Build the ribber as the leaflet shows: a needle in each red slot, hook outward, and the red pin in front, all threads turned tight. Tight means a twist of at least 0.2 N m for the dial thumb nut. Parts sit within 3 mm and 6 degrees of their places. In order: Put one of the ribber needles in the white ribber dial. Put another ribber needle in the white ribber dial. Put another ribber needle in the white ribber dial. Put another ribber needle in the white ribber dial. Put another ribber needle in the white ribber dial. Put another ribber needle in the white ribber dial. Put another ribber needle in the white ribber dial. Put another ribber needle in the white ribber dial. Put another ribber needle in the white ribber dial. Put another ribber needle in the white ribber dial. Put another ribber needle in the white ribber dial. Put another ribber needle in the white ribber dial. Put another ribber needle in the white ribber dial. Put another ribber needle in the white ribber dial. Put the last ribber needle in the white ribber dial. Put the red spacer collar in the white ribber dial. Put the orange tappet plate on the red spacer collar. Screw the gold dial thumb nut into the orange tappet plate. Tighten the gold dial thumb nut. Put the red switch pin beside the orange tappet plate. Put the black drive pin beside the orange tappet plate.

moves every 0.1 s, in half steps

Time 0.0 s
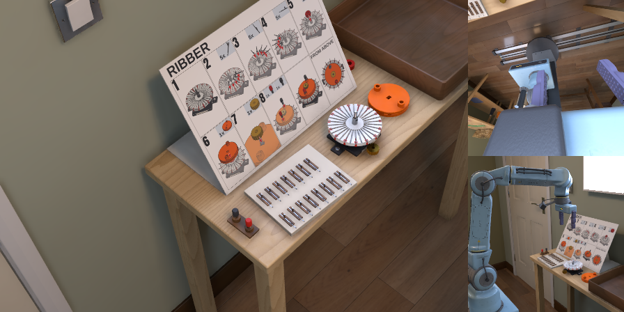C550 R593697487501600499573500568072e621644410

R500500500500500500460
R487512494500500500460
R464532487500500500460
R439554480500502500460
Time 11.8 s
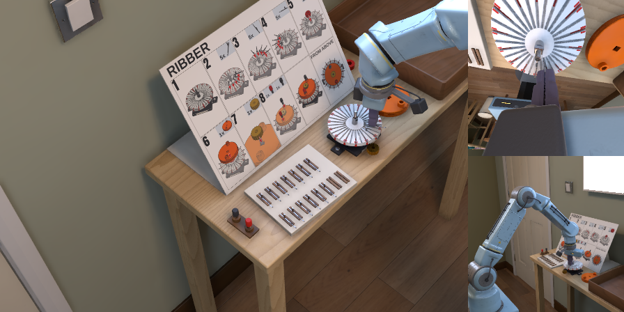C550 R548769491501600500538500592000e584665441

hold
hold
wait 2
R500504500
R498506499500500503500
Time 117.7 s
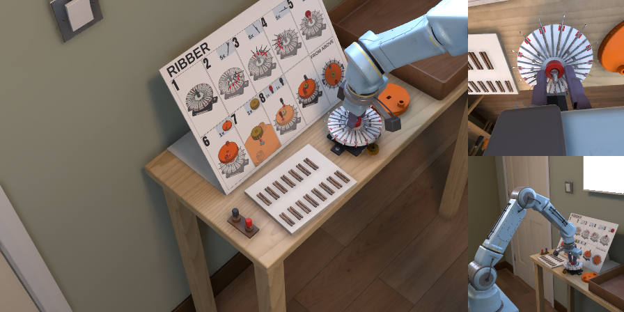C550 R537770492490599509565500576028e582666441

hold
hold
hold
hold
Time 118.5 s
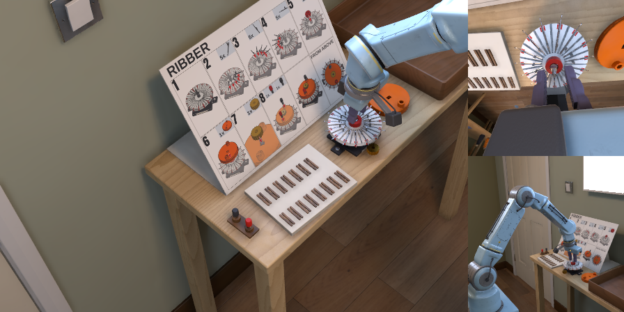C550 R537766492490599509565500576027e584664439

R526458551495512493500
R549484592493514492500
R562500612491516493500
R560508611492516494500
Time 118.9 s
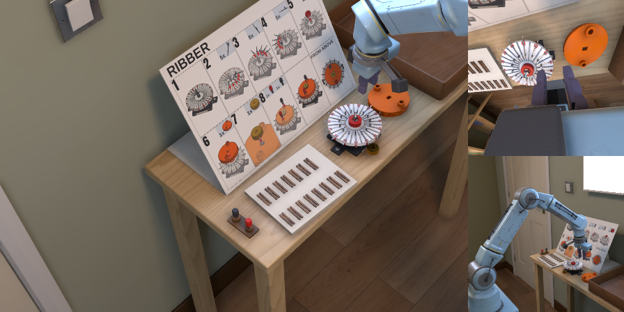C550 R546759509496600504573500569025e586667447

R547536588494516495500
R535564568494514495500
R517568536495508496500
R504554511
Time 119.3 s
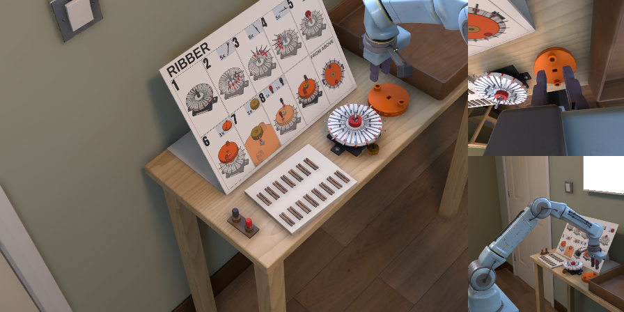C550 R554770524500600499579500561025e585678460

R501528498
R501510498
hold
hold
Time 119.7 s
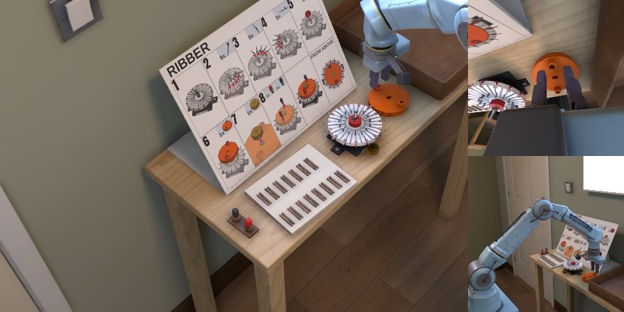C550 R554774524500600500579500561025e584679461

hold
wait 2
R500506500500496500500
R497512500500494500500
R499520502
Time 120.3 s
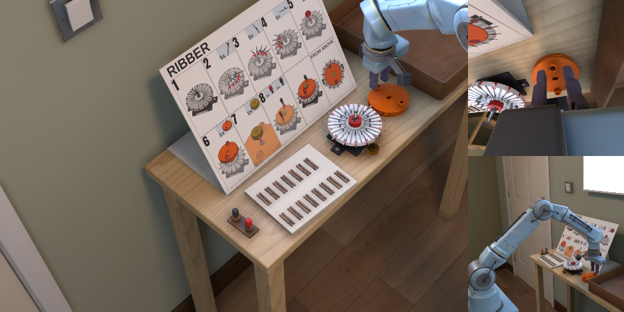C550 R554775524500600500578500563025e584680462

R502520501
R503516502
R503510502
hold
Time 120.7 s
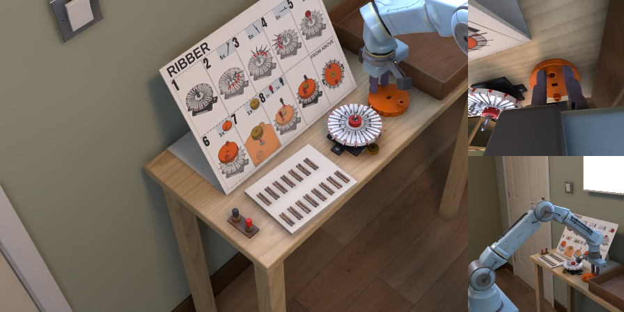C550 R554778524500600500577500563025e584682463

hold
R500500500500500500475
hold
hold
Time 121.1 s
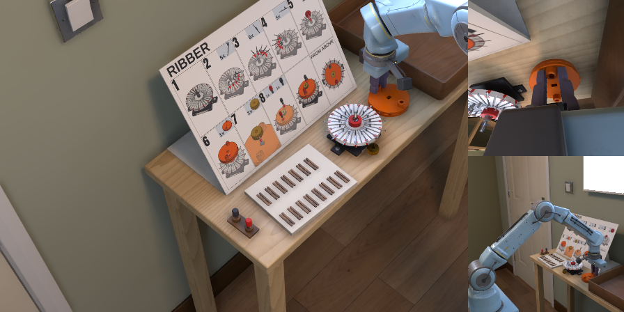C550 R554779524500600500577500563017e584682463

hold
hold
hold
R500468500
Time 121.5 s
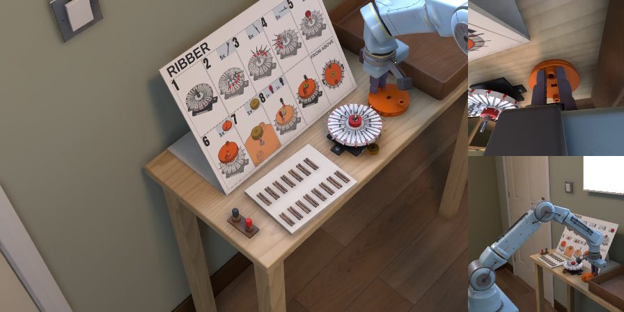C550 R554779524500600500577500563015e584682463

R498436499
R492406491503498500500
R480402477501496498500
R456426450498494499500
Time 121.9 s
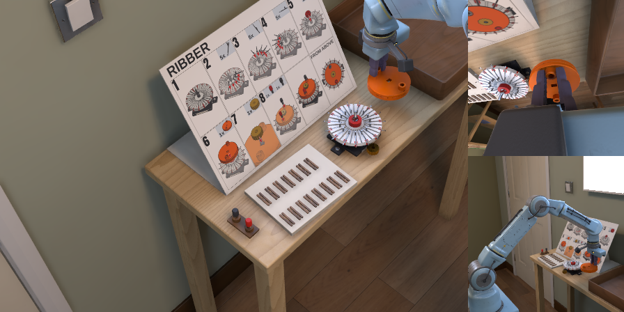C550 R552761522500600501576499564015e586674456

R431466425498492499500
R419490413498492499500
R423498416500494500500
R443506440500496500500
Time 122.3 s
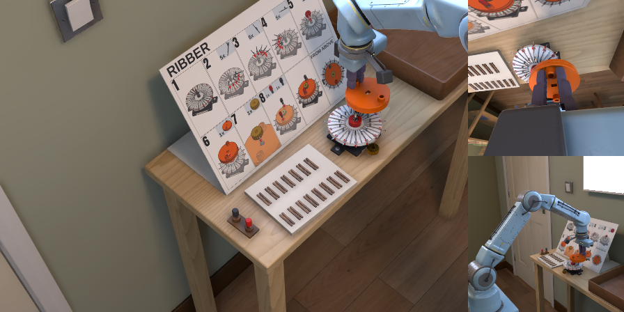C550 R536756505501600500573499568015e580670446

R464510462
R484506482
hold
hold
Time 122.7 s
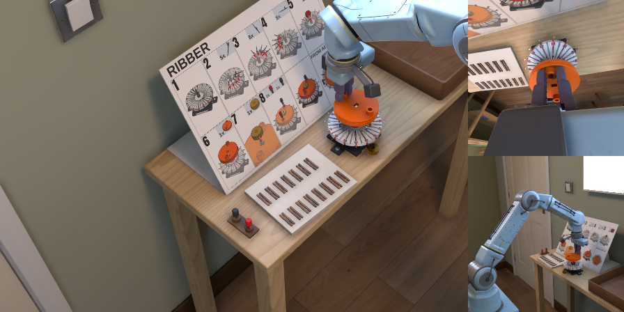C550 R531758500501600500572499569015e578670444

hold
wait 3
R498514499499498502500
R498530499
R500536500498498499500
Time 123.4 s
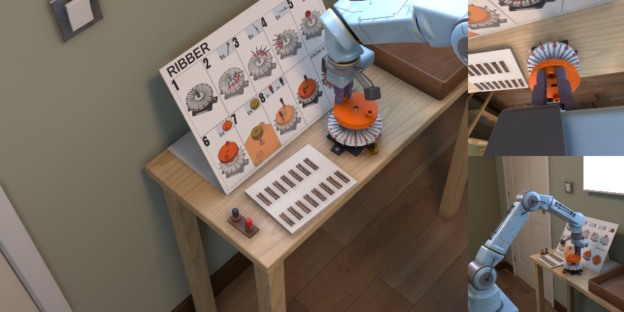C550 R531761500500600500572500570015e578671445

R501532498
R501526498500498500500
R500518500
hold
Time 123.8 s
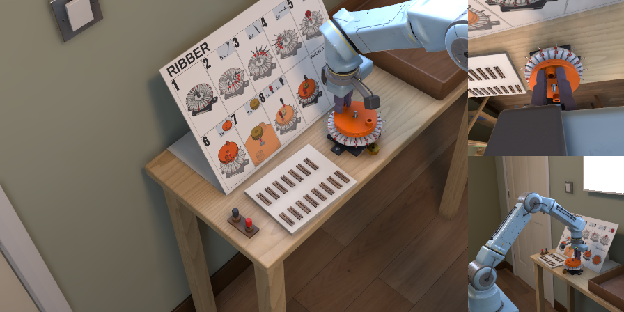C550 R531767500500600499571500570015e576673446

hold
hold
R500502500500500500510
hold
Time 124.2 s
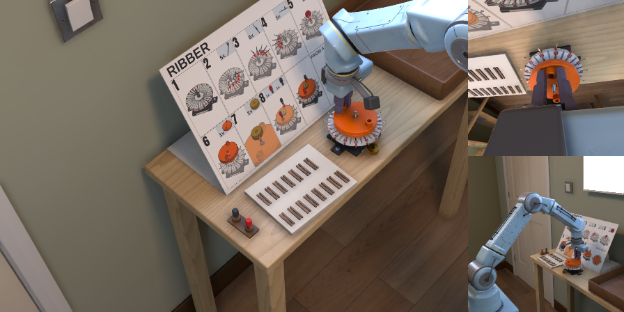C550 R531767500500600499571500570019e576673446

hold
hold
hold
hold
R498488499
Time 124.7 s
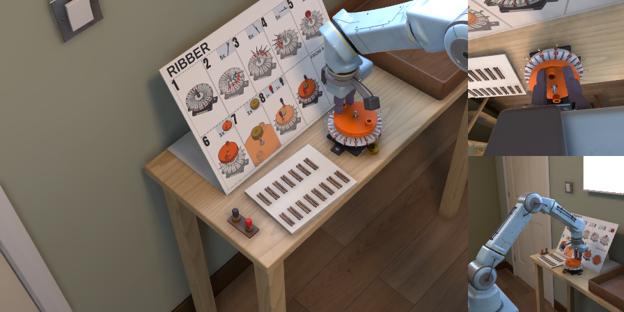C550 R531767500500600499571500570025e576673446

R499476494502500501508
R512472479506500505500
R528476461511502511500
R545484443516502518500
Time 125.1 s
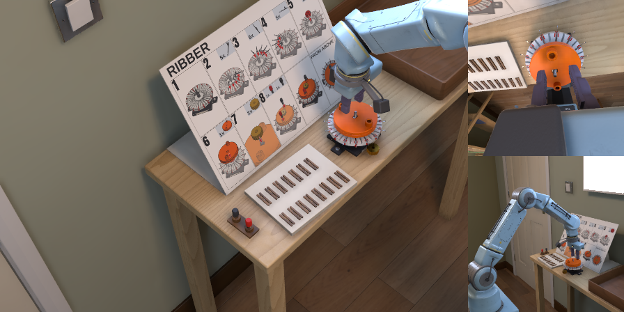C550 R535761494494600506572500570033e581666441

R553494432519502520500
R555508427522502520500
R554522428524500521500
R542534444519500518500
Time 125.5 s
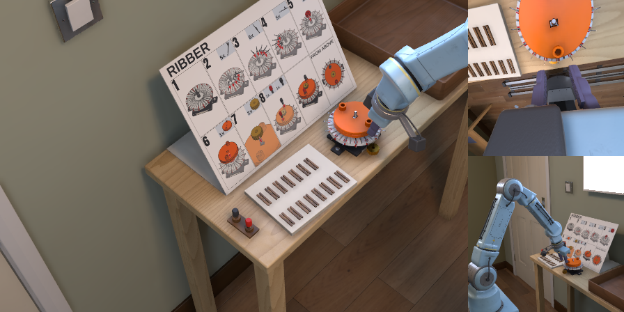C550 R547764479479595522572500569033e593655428

R522540472511502511500
R506534492
R501516498502500501500
R500504500
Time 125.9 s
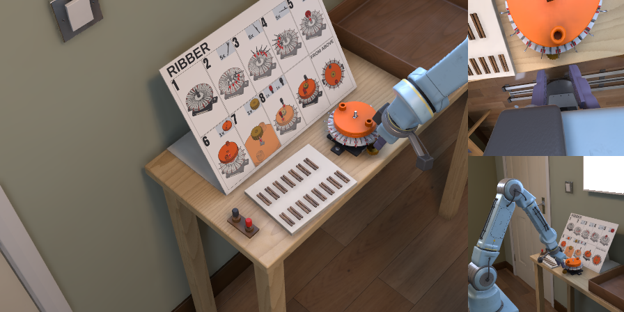C550 R549770476476594525573500569033e593655429

hold
hold
hold
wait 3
R495518503
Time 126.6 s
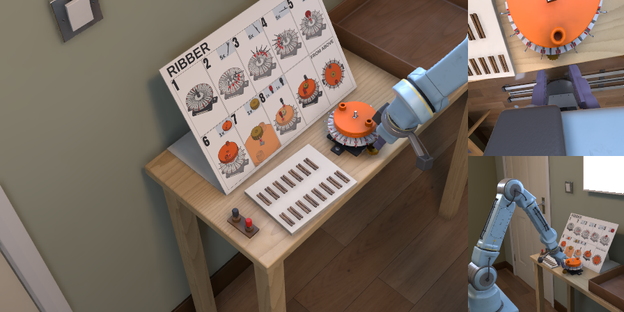C550 R548770477476594525572500569033e593655429

R488538509
R486546512
R489542511
R493532509
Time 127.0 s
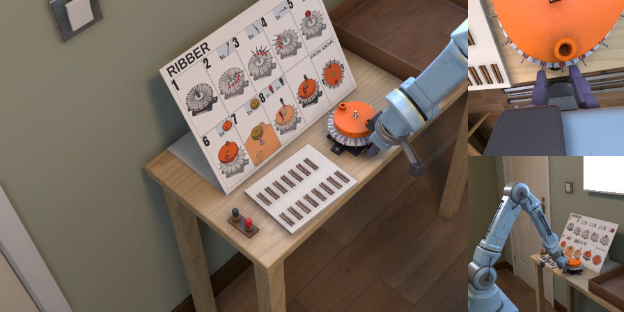C550 R546778479476594525572500569033e587660435

R495520509
R499508507
R501506506
hold
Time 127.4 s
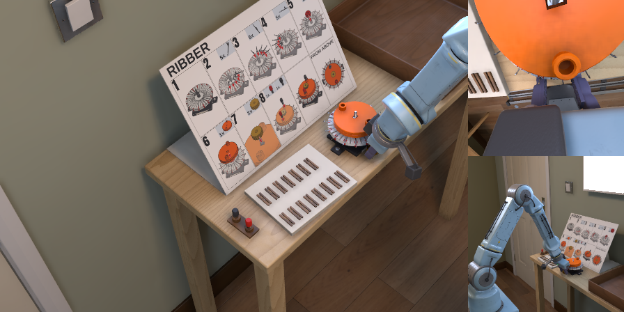C550 R546781480476594525572500569033e586662438

hold
R500500500500498500467
hold
R500500500500500500500
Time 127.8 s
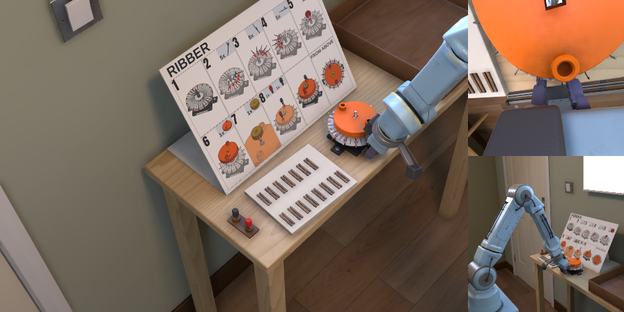C550 R546781480476594525572500570025e586662438

hold
hold
hold
R509496489
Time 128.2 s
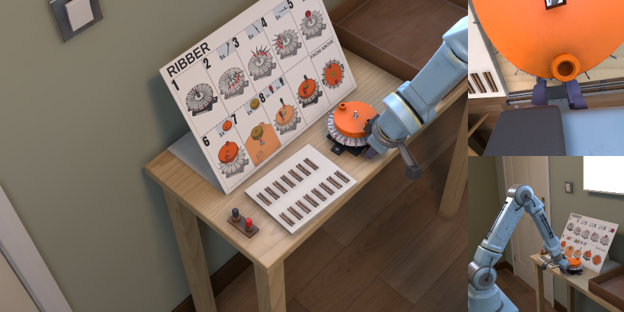C550 R546781480476594525572500569023e586662438

R517492478
R521484471
R519476472500498500500
R512456481500484500500
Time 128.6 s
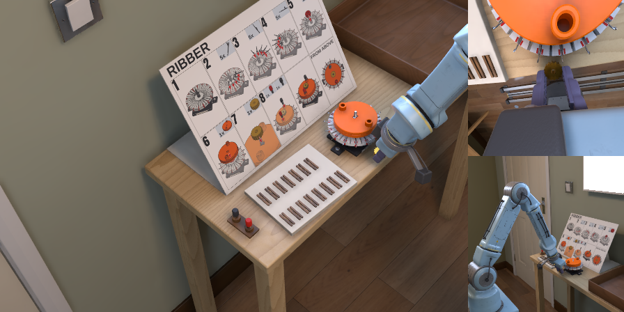C550 R549778475475594525572500570023e590658434

R503442492500468500500
R501450498500456500500
R498468499500450500500
R498476499500448500500e553498529
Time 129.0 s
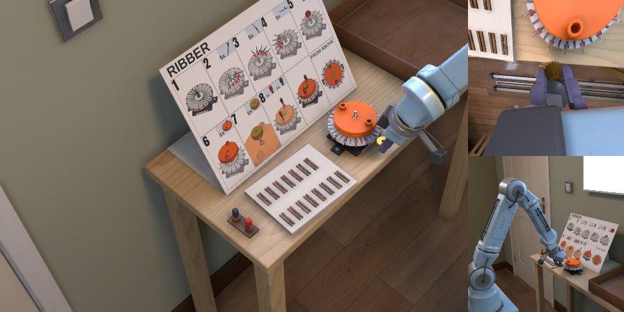C550 R550768474469594517548500588023e604654436

R498476499500448500500e547500527
R496474502500440500500e551506538
R495474509500430500500e553514549
R493474512500424500500e548522556
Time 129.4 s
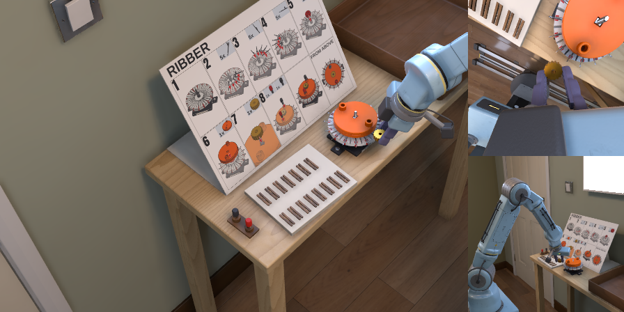C550 R549763474465594502505500600023e614655443

R488480521500416500500
R485486532498404499500
R486494537498398499500
R487498539500396500500
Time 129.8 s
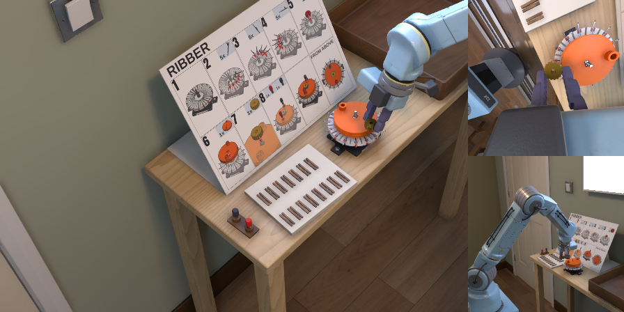C550 R546759480472594479440500580023e620665459

R487500539500398500500
R486502537500402500500
R489502537500406500500
R490500535500404497500e458564546
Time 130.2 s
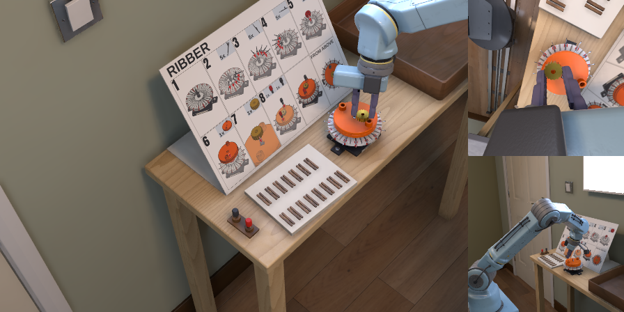C550 R544759487490594466404500527023e615678473

R491500537500410497500e466574550
R490506538498426499500e468566541
R491510531500446500500e465542521
R492506517500470500500
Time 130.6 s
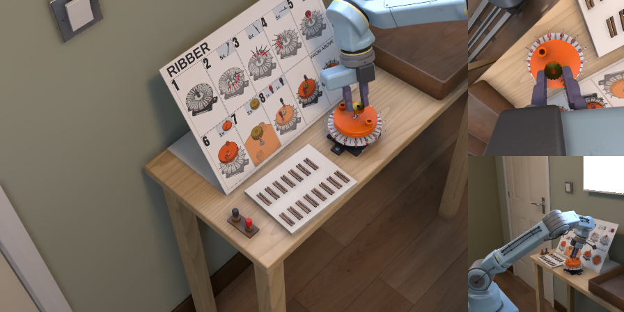C550 R542760496513593467407500464023e607691481

hold
hold
hold
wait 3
R499504502
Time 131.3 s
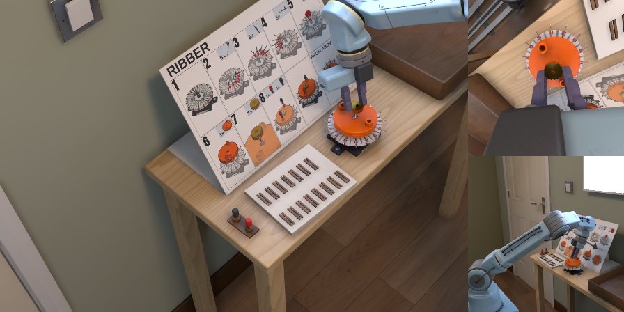C550 R541761497514593467408500460023e606692481

R497506500
R497512500
R500516500
R500516500
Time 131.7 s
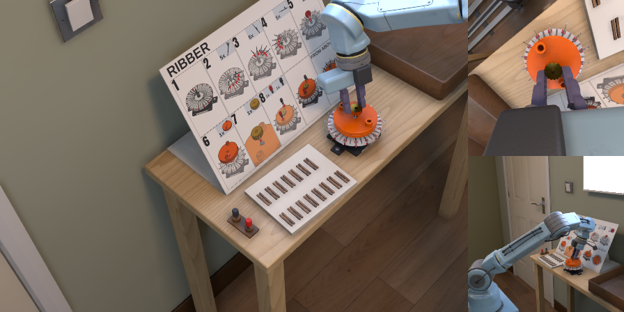C550 R541763497514593467408500460023e606693482

R500514500
hold
hold
R501502498502522501500
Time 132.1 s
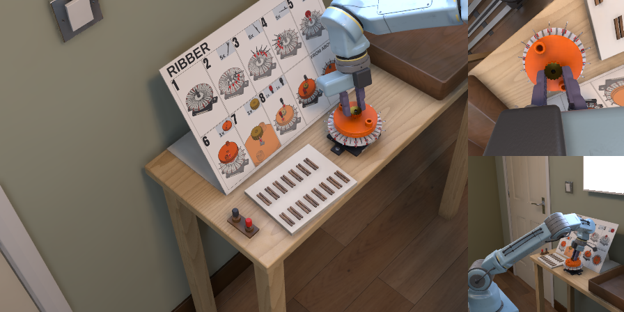C550 R541764497514593467408500460023e606694482

R504502495502546501500
R503502492500570500500e528466484
R503502490500588500500e517438462
R502502491500598500500e521434458
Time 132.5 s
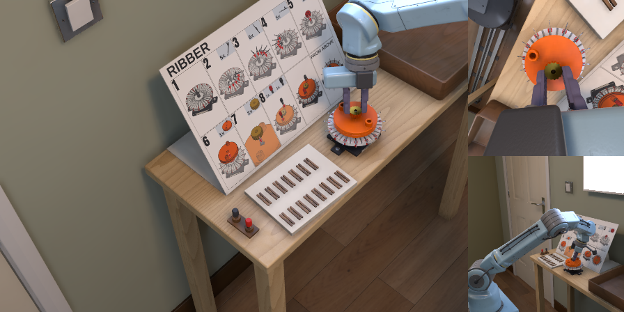C550 R541765496496594465400499508023e611687479

R500502490500600500500
R497502490500602500500
R496502492498600499500
R493502492498600499500
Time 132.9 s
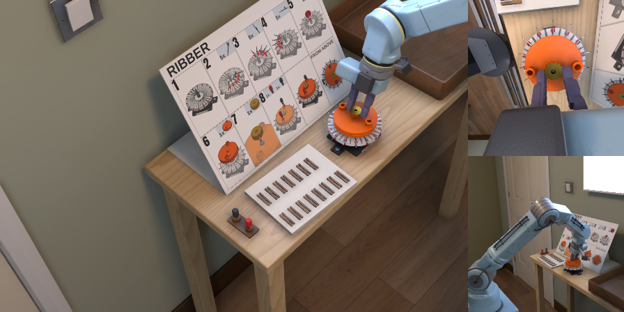C550 R541765494475593474426499568023e616675470

R492502494498600499500
R491502495498598499500
R491502498500594500500
R490502500500588500500
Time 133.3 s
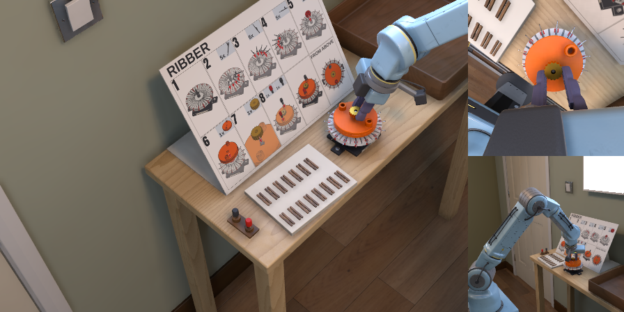C550 R540765492465593497491500600023e610664457

R492502501498578499500
R492502504498572499500
R492500504499570502500
R493500505499568502500
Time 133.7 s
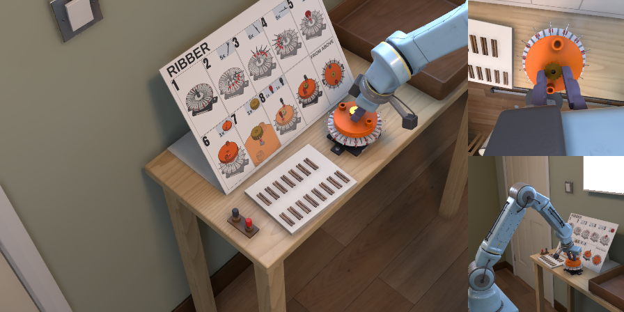C550 R538765492470594519553499585023e597660443

R493500505499564502500
R493500505499564502500
R495502506499566502500
R495502506499568502500
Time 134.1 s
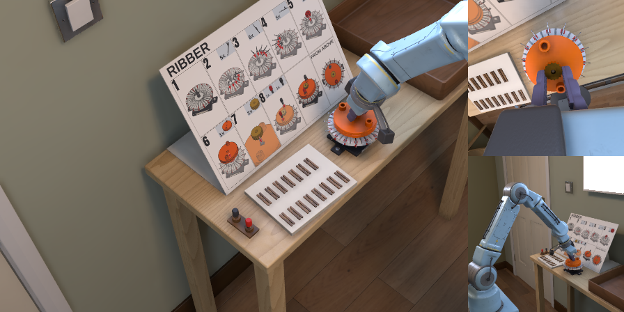C550 R537765493483594531587499550023e583660431

R497502508499572502500
R498502509497586500500
R499502512496598502500
R501502511499604502500
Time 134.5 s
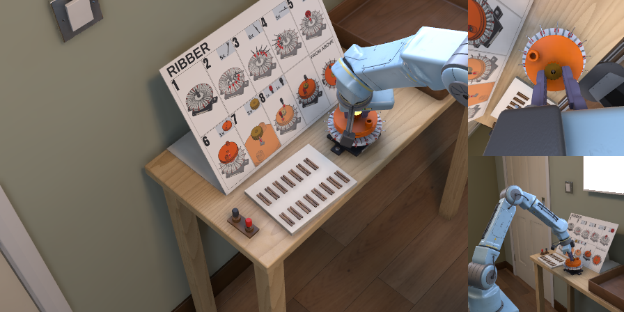C550 R536765495505594535599499489023e567667420

R503502512499604502500
R504502511499606502500
R507502511502604501500
R508502509502604501500
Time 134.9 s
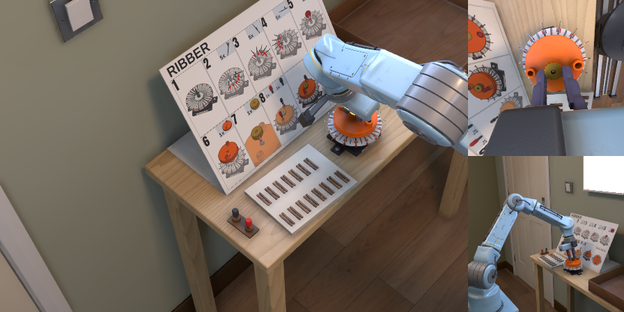C550 R536765497528594522563499422023e553681419

R509502507499606502500
R511502506499606502500
R512502504500606500500
R512502501500606500500
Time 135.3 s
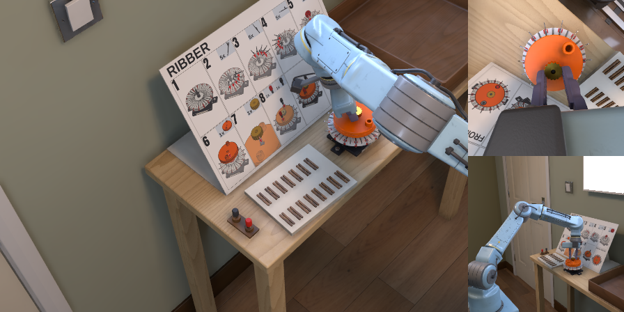C550 R538765498535594495488500401023e547692427

R511502499500604500500
R510502497500604500500
R508502496500604500500
R507502495500606500500
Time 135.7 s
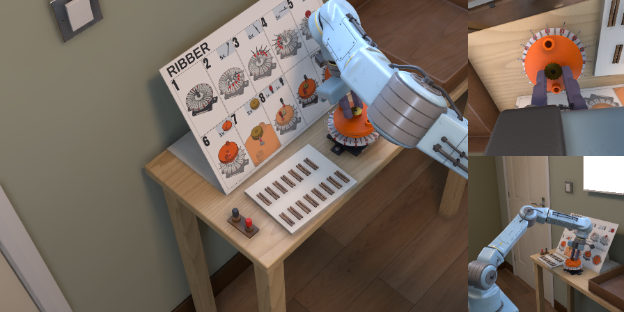C550 R540765498522594472421500438023e547698435

R505502494500602500500
R504502495499586502500
R501502496499568502500e488518493
R498500499500538500500
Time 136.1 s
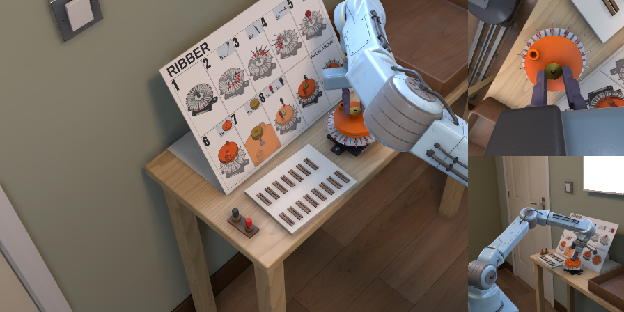C550 R542765496501593465400500498023e545701435

R497500500502512501510
R498502503502502501508
hold
hold
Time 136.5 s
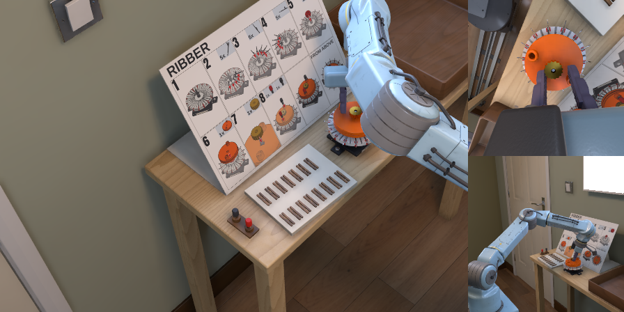C550 R542765497498594465400500505032e544701434

R497500500
R500494500
R502486501500494500500
R502484501506476502500
R502488504513452503500
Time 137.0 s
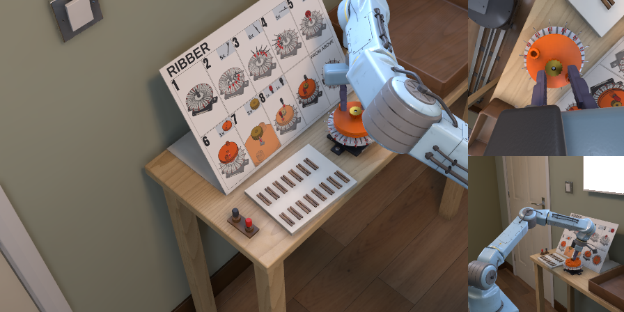C550 R542762497501594467400500497032e545699433

R498494506516424502500
R494498511515402504500
R493500509514392508500
R491500505513388510500
